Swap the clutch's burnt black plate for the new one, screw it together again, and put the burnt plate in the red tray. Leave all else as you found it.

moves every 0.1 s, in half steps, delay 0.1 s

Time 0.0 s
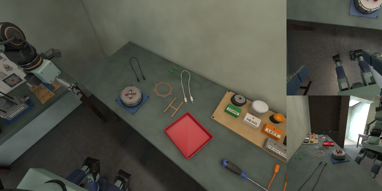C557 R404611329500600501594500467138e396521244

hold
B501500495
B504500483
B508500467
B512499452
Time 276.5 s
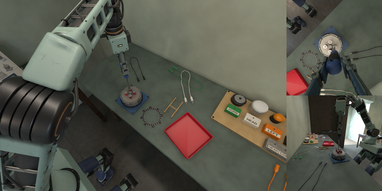C557 R468606359498600500463500593031e452541274

hold
R498498501
R497490499
hold
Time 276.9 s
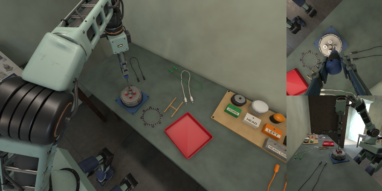C557 R468605359498600499463500593031e452541274

R502494499
hold
hold
hold
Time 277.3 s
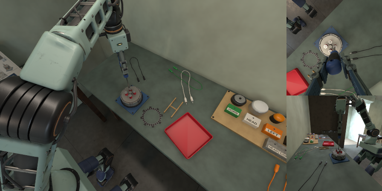C557 R468604358498600499464500593031e452541274

R501504502501500497500
R501508502
R501510502
R500510500
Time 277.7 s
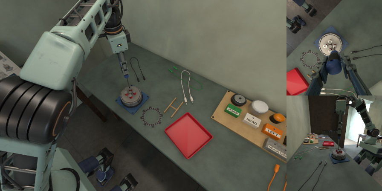C557 R468605359499600499464500593031e451541274

R500506500
hold
hold
R499504498499548498500
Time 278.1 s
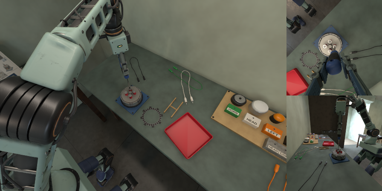C557 R469606359499600500464500593031e452541274

R497506499499596498500e483488497
R497506499499614498500
R497506499500616500500
R497506499499616498500
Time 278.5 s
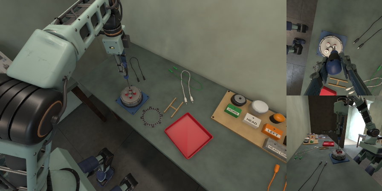C557 R468606358499600501530500596031e448539273

R497506502499616498500
R497506502497616499500
R497506502498618501500
R497506502500616500500
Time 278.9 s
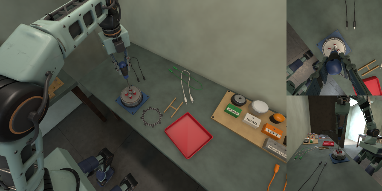C557 R468606359500600501587500549031e442536274

R497506502499616498500
R498506504498618501500e484500509
R499506503498618501500
R499506503500616500500
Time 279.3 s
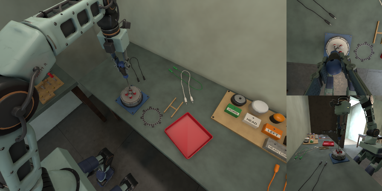C557 R467606359501600501589500455031e438534276

R498506504500614500500
R499506503500618500500
R501506504500616500500
R499506503500614500500
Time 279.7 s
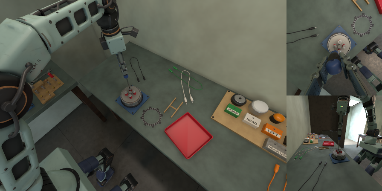C557 R468606360502600500524500403031e434534278

R499506503500614500500
R501506502500616500500e494502509
R501506502500618500500
R501506502500616500500
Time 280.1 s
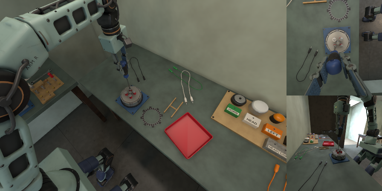C557 R468606360502600499442500418031e431534281

R501504502500610500500
R500496500500566500500
R498490501501516502500
R496488501501456502500
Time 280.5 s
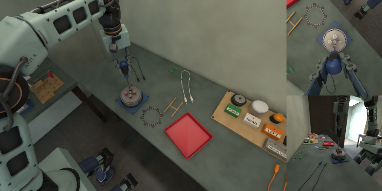C557 R469606360501600498406500467031e429535282

R498492501500406500500
R498498501500384500500
R497500499501382502500
R496500498501382502500
